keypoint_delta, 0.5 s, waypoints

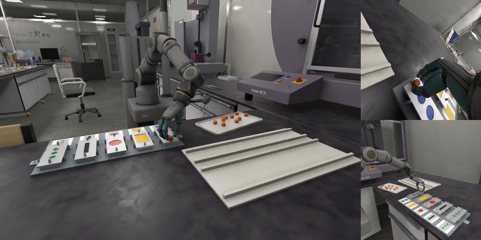R -35 269 578, -5 100 -5, -74 -7 -66, 24, tips 12 21 104, 18 58 106, 3 59 106. Base. Camera 1112, 0 35 94, 100 1 0

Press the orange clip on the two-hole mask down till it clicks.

R500506500496499495505500503t501503501i500495500m500495500 B500500500
